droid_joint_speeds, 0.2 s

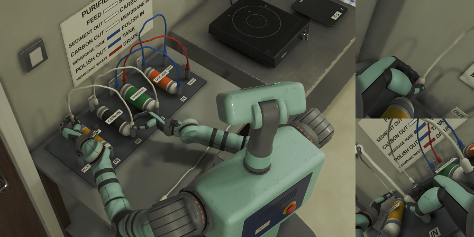R joints 24 9 -33 82 23 -8 87, 537 49 91, 26 96 -8, 96 -26 0, 9, tips 14 29 104, 20 50 105, 4 52 105. L joints 31 13 -9 69 -32 -26 147, 685 217 93, 83 -52 -20, -53 -85 1, 8, tips 14 -29 104, 16 -50 106, 3 -49 105. Torso joints 311. Base. Camera -362 537 1411, 49 -38 -78, -59 -81 2

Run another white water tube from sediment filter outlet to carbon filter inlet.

[0.02, -0.01, -0.01, -0.06, -0.01, 0.04, -0.01, 1.00, -0.003, 0.005, -0.001, 0.000, 0.000, 0.000, 0.000, 0.000, 0.000, 0.01, -0.02, 0.03, -0.06, -0.07, 0.05, 0.02, 1.00, 0.000, 0.000, 0.000, 0.000, 0.000, 0.000, 0.001, 0.006, -0.003, 0.000, 0.000, 0.000, 0.00]
